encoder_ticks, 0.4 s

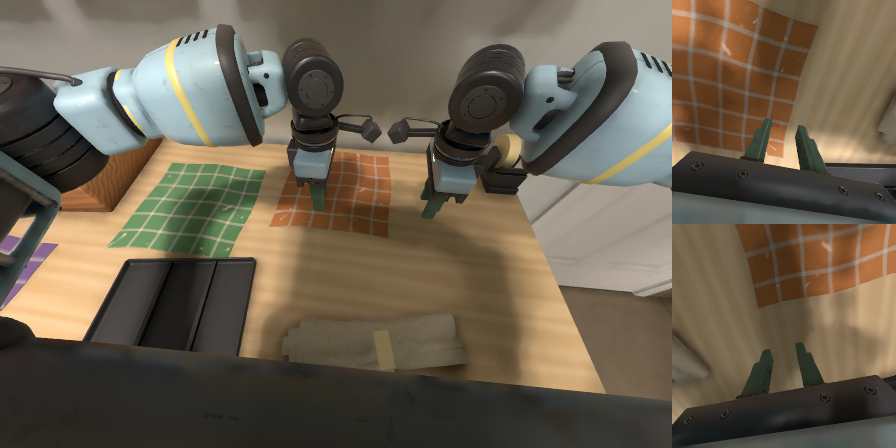R joints 121 34 -85 104 88 -94 -17, 507 -140 89, 4 -1 -100, 100 -6 4, 33. L joints 122 21 -88 93 94 -93 -21, 511 63 83, -6 -1 -100, -100 5 6, 34. Torso joints 341. Base. Head 5 55. Camera 207 6 431, 57 5 -82, 9 -100 0
3422,2440,1081,3236,3054,975,1854,33,3440,2292,1047,3102,3119,992,1807,34,341,0,0,2048,2105,2674

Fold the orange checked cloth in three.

3410,2309,1054,3079,3003,1018,1828,33,3429,2318,1021,3039,3051,1042,1717,34,341,0,0,2048,2105,2674
